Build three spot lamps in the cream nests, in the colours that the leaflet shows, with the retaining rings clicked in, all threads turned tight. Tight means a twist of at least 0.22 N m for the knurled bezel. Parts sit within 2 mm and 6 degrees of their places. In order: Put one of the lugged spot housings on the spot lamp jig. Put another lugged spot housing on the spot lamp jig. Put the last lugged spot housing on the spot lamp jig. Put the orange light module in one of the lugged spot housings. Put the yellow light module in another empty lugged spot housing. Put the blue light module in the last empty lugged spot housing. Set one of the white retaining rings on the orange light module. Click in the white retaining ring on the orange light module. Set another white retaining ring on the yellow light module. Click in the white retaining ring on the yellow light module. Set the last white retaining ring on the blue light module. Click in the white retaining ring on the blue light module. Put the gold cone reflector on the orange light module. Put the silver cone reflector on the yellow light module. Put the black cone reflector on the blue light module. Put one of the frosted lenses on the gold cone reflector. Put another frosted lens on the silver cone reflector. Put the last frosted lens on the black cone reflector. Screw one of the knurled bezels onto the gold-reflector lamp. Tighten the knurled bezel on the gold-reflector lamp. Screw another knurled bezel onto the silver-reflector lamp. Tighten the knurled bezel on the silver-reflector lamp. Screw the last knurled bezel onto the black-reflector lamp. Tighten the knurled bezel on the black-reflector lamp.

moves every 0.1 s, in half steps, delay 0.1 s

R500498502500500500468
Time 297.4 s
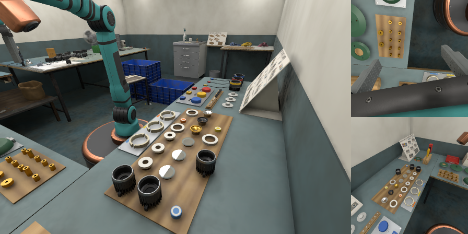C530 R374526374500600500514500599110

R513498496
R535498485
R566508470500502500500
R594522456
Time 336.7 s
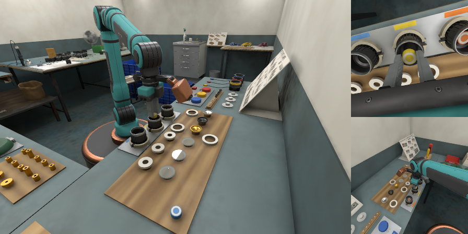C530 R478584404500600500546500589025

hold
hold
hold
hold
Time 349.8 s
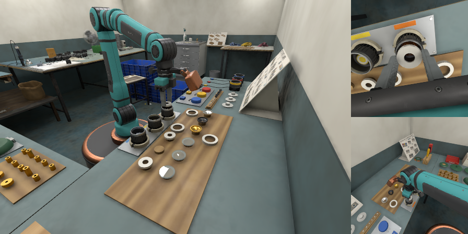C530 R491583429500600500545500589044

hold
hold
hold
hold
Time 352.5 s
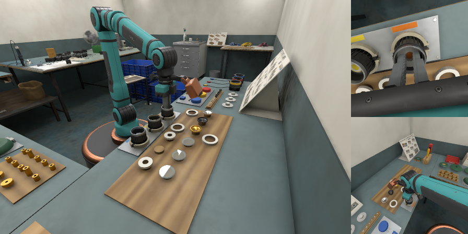C530 R491588428500600500546500589014

R505442418500536500500
R509462394500542500540
R509484382500546500540
R510498376500548500540
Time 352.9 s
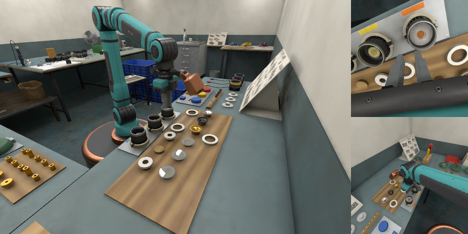C530 R492581414500600500563499578041

R508510376498548500521
R510518376498548500500
R509532384498546502500
R509544394498544502500
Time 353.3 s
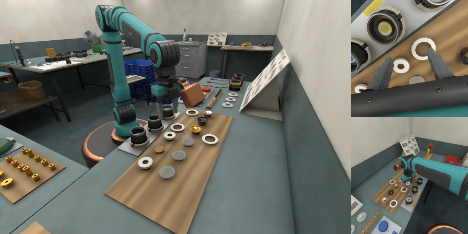C530 R494583395501600500580499559062

R505550422498532502500
R502546448498520500500
R500532476
hold
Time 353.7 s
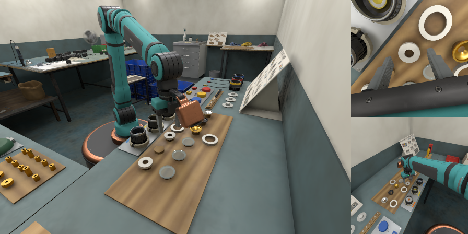C530 R495591385500600500588500547062

R498506498500502500500
hold
hold
R500498502
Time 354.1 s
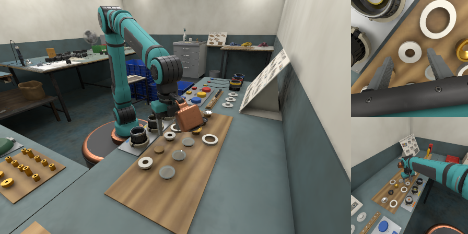C530 R495592384500600500589500546062

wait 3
R498508502
R497518504
R497524504
R500522502
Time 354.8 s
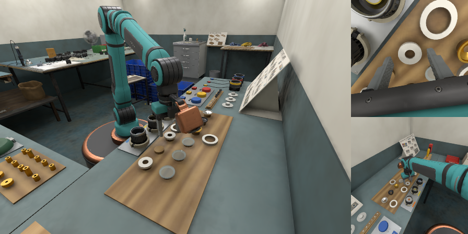C530 R495594384500600500589500547062

R500514502
hold
hold
R498498502498500500474
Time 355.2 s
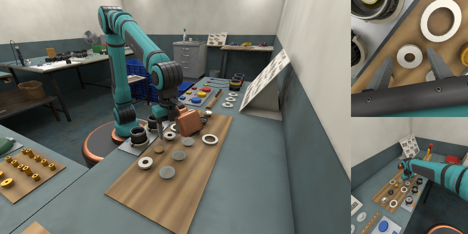C530 R495596384500600500589500547062

hold
hold
R500496502500500500500
R499492504
R497470506
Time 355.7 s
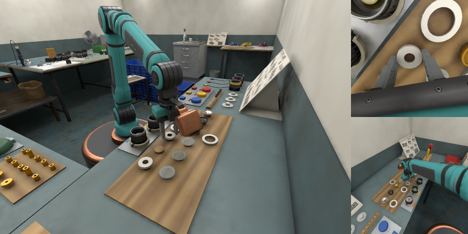C530 R495596384500600500589500547044

R490442513500500500490
R470418534
R448408560
R427420588
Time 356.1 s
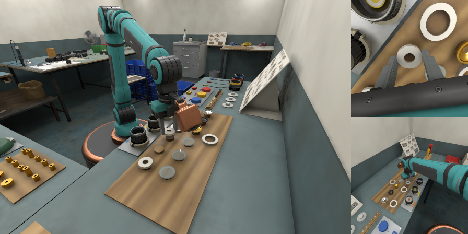C530 R493588387500600500589500547044

R415444600
R425476591
R440500569
R463510543
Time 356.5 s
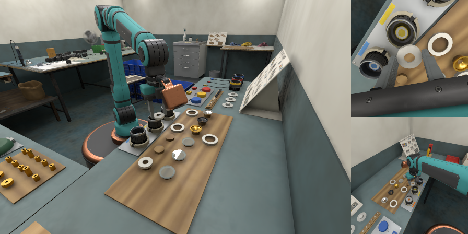C530 R481580400500600499588500547044

hold
hold
hold
hold
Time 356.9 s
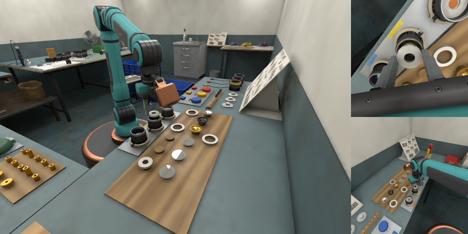C530 R478582404500600500589500547044

hold
R499506504
R499514504
R499520504
R500520502
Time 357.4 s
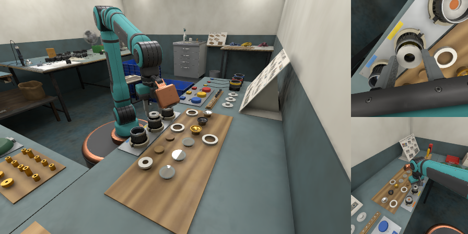C530 R478584404500600500588500547044

R500514502
hold
hold
hold
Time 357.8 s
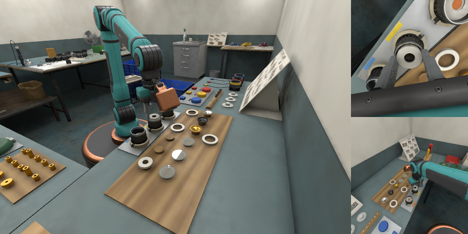C530 R478586404500600500588500547044

hold
R498498502500500500510
R498498502500500500508
hold
hold
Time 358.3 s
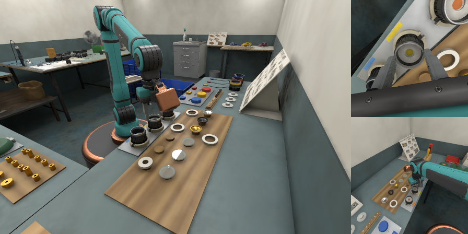C530 R478586404500600500588500547052

R500498502500500500462
hold
hold
hold
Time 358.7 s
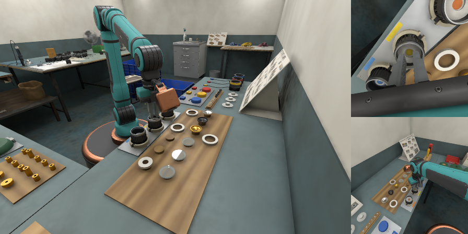C530 R478586404500600500588500547014

R498504502
R496516501
R496524501
R497528504
R497524504
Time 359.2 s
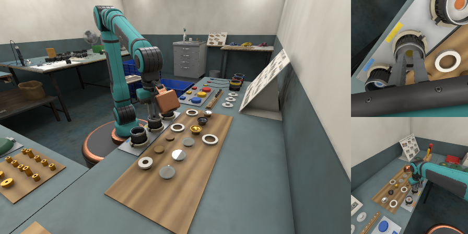C530 R478589404500600500589500547014

R500520502
R498516502
hold
hold
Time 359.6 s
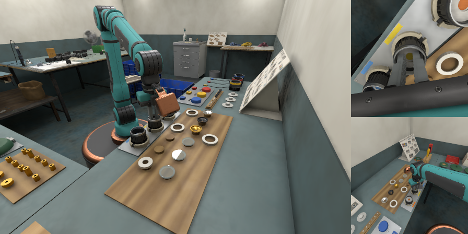C530 R478590404500600500589500547014

hold
R500490502
R499466496500498500500
R497446467500488500500
R495434432498474498500
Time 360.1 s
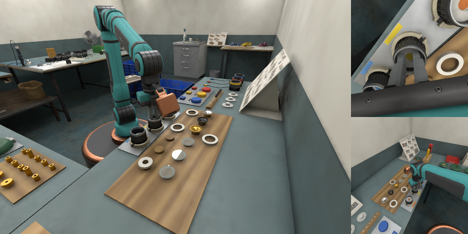C530 R478589404500600500588500547014

R494450396500464500500
R494472371500456500540
R494492359500454500540
R493504355500454500538
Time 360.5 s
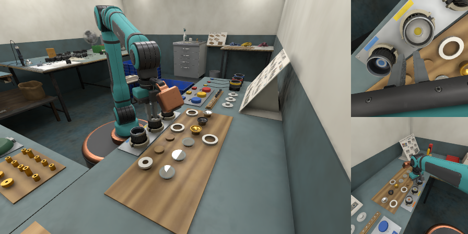C530 R478582389500600500578500562035

R493512355500454500500
R493520355498454500500
R494530359498454500500
R493536367498456500500
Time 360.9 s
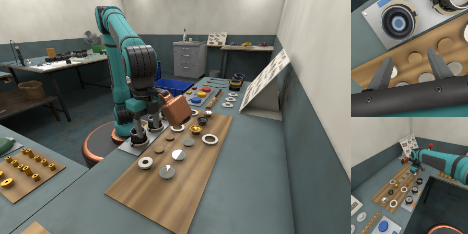C530 R477584366500600500561500579062

R494540396498466500500
R496540426
R496528459
R497516481500496500500
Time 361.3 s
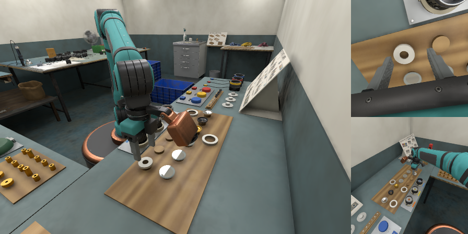C530 R477590350500600500546500589062

hold
hold
hold
R500496502
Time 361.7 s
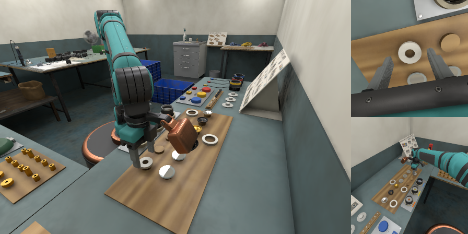C530 R477592349500600500545500589062

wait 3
R498508502
R498518502
R498524502
R500522502
R500514502
